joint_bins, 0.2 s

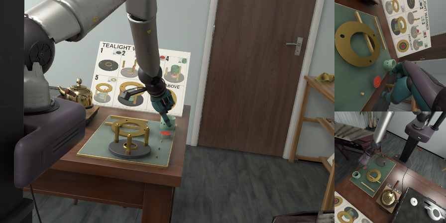R joints 24 62 13 82 29 -11 -84, 699 -186 856, 17 -48 -86, 94 34 0, 34, tips 15 13 125, 15 81 126, 6 43 74, -10 40 66, -22 39 60. Torso joints 737. Camera -585 -377 1271, 95 14 -28, 18 -98 11

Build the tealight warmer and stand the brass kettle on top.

128 128 128 128 128 128 128 91 128 128 128 128 128 128 128 128 128 128 128 128 128 128 128 128
